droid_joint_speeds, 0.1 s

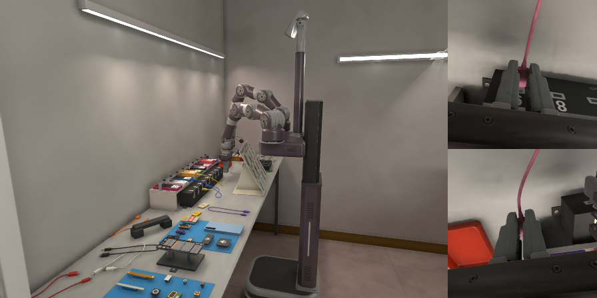R joints 14 43 21 102 3 12 -17, 427 -281 930, 4 0 -100, 0 100 0, 10. L joints -44 75 2 69 -2 33 46, 422 -159 863, 2 0 -100, 0 100 0, 14. Torso joints 828. Base. Camera -138 1689 1408, 29 -94 -20, -96 -29 -1

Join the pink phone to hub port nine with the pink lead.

[0.01, 0.00, 0.00, 0.00, 0.01, 0.00, -0.02, 1.00, 0.00, 0.02, 0.00, -0.03, 0.00, 0.01, 0.01, 1.00, -0.001, 0.000, 0.000, 0.00]
